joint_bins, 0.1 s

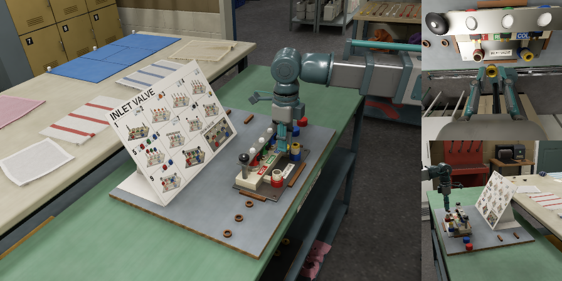R joints -15 95 53 53 0 -95 16, 594 146 143, 0 -1 -100, -1 -100 1, 23. Torso joints 632. Camera 288 939 709, 48 -69 -54, -85 -52 -9

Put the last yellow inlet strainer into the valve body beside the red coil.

125 126 129 129 128 130 131 46 128
